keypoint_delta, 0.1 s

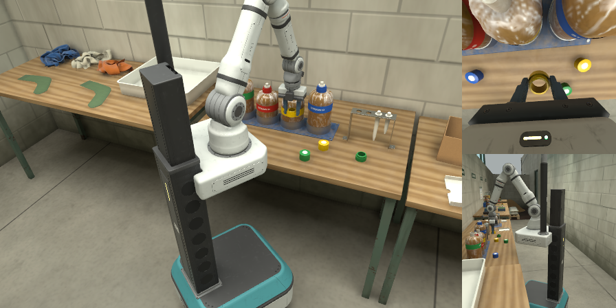R 208 815 1379, 1 100 0, 90 -1 -44, 44. Base. Camera 966, -5 60 80, 100 8 0

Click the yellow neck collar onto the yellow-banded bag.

R508462541507500497490501505 B500500500
